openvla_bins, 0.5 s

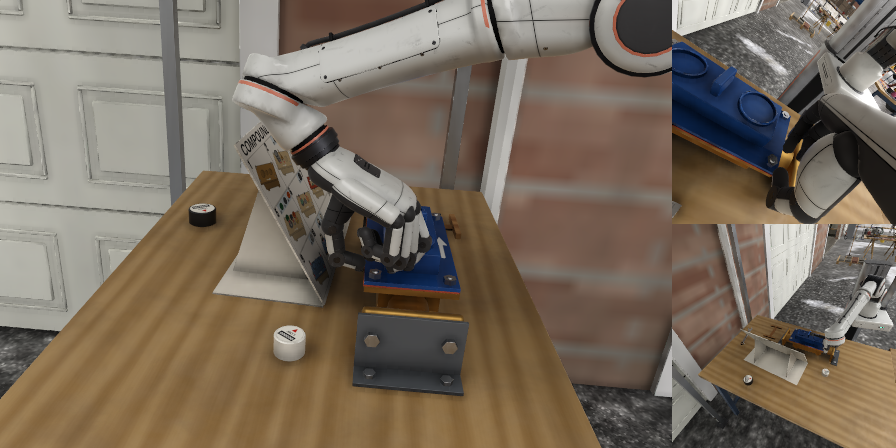R 55 70 830, -1 92 40, 99 6 -12, 13, tips 25 42 155, 25 91 157, 9 62 106, -14 57 94, -30 55 84. Base. Camera 516, 6 -91 -40

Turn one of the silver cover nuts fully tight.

129 127 134 128 128 128 24 128 128 128 128 128 128 128 128 128 128 128 128 128 128 128 128 128 128
